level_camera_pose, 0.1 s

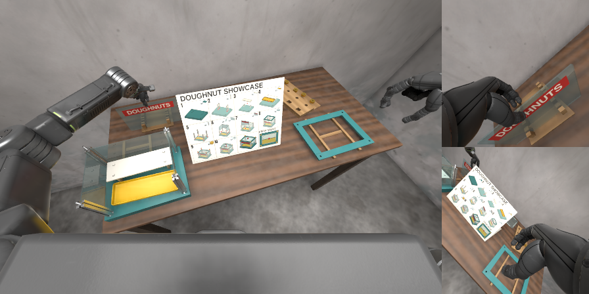R 410 282 273, -1 100 0, -42 0 91, 40, tips 13 13 105, 20 66 105, 6 65 105, -9 34 56, -18 33 50. L -323 502 534, 0 100 2, 28 2 -96, 16, tips 13 -25 105, 20 -53 105, 6 -54 105, -9 -34 56, -18 -33 50. Base. Head 0 58. Camera 668, 0 85 52, 100 0 0
R602570318499600500458500591040t500500500i500500500m500500500r500500500l500500500 L419625384500600502528502404016t500500500i500500500m500500500r500500500l500500500 B500500500 E500500

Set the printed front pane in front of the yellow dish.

Rm500499500l501500499 L419629383500600502528502404016m500501500r500500499
